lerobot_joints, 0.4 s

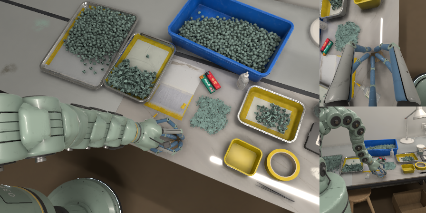R joints 9 23 26 24 24 -11 147, 487 -380 19, 32 -50 -81, -43 68 -59, 18, tips 0 -17 191, 15 -5 192, 8 11 191, -9 12 191, -16 -5 191. Torso joints 188. Camera 307 -460 808, 32 22 -92, 39 -92 -8
{"j1.pos": 9.1, "j2.pos": 22.7, "j3.pos": 26.2, "j4.pos": 24.1, "j5.pos": 24.2, "j6.pos": -10.7, "j7.pos": 147.4, "grip.pos": 10, "thumb_x.pos": 0.0, "thumb_y.pos": -17.0, "thumb_z.pos": 191.4, "index_x.pos": 15.2, "index_y.pos": -4.9, "index_z.pos": 191.6, "middle_x.pos": 8.1, "middle_y.pos": 11.2, "middle_z.pos": 191.0, "ring_x.pos": -8.6, "ring_y.pos": 11.8, "ring_z.pos": 190.7, "little_x.pos": -15.9, "little_y.pos": -5.2, "little_z.pos": 191.4, "t1.pos": 188.2}

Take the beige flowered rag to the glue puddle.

{"j1.pos": 10.4, "j2.pos": 22.9, "j3.pos": 24.3, "j4.pos": 23.6, "j5.pos": 30.2, "j6.pos": -9.2, "j7.pos": 144.3, "grip.pos": 3, "thumb_x.pos": 0.0, "thumb_y.pos": -8.7, "thumb_z.pos": 191.4, "index_x.pos": 7.0, "index_y.pos": -1.9, "index_z.pos": 191.6, "middle_x.pos": 5.3, "middle_y.pos": 7.0, "middle_z.pos": 191.9, "ring_x.pos": -4.9, "ring_y.pos": 6.5, "ring_z.pos": 191.9, "little_x.pos": -8.5, "little_y.pos": -3.4, "little_z.pos": 191.3, "t1.pos": 188.1}
